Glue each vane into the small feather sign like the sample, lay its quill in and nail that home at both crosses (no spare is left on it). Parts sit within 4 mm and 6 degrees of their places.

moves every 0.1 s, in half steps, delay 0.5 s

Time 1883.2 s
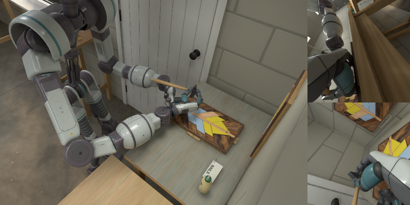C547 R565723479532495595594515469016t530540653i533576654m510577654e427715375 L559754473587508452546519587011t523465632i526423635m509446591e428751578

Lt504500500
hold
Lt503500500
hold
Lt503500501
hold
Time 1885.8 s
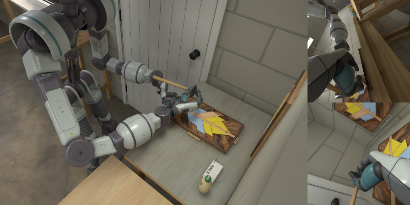C547 R565723479532495595594515469015t531540653i532576654m510576653e427715375 L548751481587508452546519587006t525461633i526423635m509446592e416749584

R500498479504464501500
R499494477504464499500
R499492475504462499500
R497494476502462499500
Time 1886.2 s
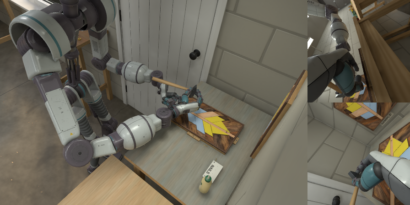C547 R565723478523494597596515478015t531540653i532576654m510576653e427718378 L548751481587508452546519587006t524461633i526423635m509446592e416749584

R500492479502464499500
R501494483502466501500e560472511
R500496487502470501500e555472511
R502496491502478499500
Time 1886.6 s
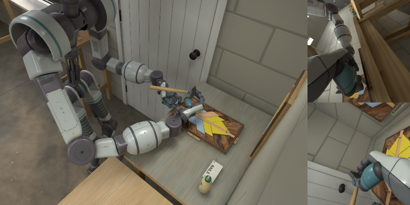C547 R563722473497492600599514505015t531540653i532576654m510576653e432719382 L548751481587508452546519587006t524461633i526423635m509446592e416749584

R501498496500488500500
hold
hold
hold
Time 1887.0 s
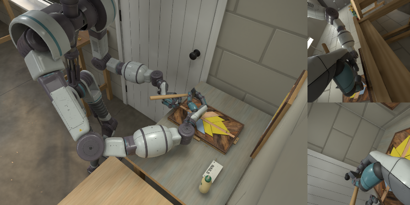C547 R562720468471489595594514530015t531540653i532576654m510576653e443714385 L548751481587508452546519587006t524461633i526423635m509446592e416749584

L505490509502510501500
L510480520504520501500
L515472529506526500500e574480566
L518470532507530502500
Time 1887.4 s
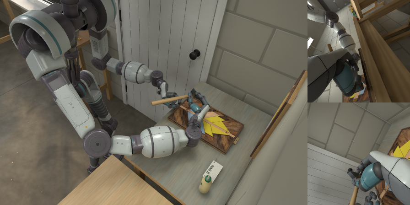C547 R562720467464489593592513538015t531540653i532576654m510576653e446713386 L548751481587508452546519587006t524461633i526423635m509446592e416749584

L525458536507526502500
L535450540504520501500
Rt501533486i499484494 L545440541502512501500
L550436541
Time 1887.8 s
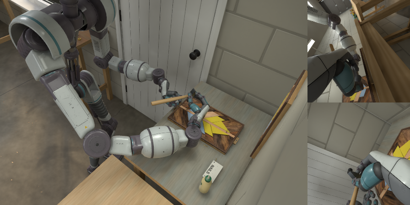C547 R562720467464489593592513537015t531540653i532576654m510576653e446713386 L549748484582509444554518582006t524461633i526423635m509446592e425746593

L543446533
L530462524e530486516
L517480514e514492511
Le503498503
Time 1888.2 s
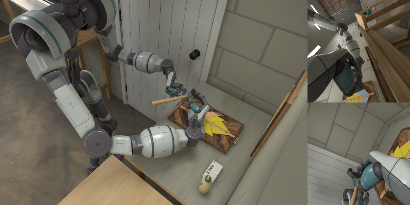C547 R562720467464489593592513537015t531540653i532576654m510576653e446713386 L555739491572513431567515573006t524461633i526423635m509446592e441741604

hold
hold
hold
hold
